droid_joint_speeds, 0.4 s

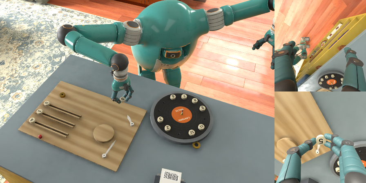R joints 119 108 -81 127 -73 88 112, 388 -346 88, 0 0 -100, -39 92 0, 18, tips 0 -18 145, 12 18 147, -12 17 146. L joints 137 112 -84 119 -65 105 39, 370 382 186, 0 1 -100, 100 -2 0, 126, tips 0 75 145, 12 -74 147, -12 -74 146. Torso joints 373. Base. Camera 1119 -456 986, -64 16 -75, 24 97 0

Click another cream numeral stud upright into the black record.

[0.30, -0.79, -0.10, 0.07, 0.02, -0.08, 1.26, 0.98, 0.000, 0.000, 0.000, 0.000, 0.000, 0.000, 0.000, 0.000, 0.000, 0.00, 0.00, 0.00, 0.00, 0.00, 0.00, 0.00, 0.00, 0.000, 0.000, 0.000, 0.000, 0.000, 0.000, 0.000, 0.000, 0.000, 0.000, 0.000, 0.000, 0.000]
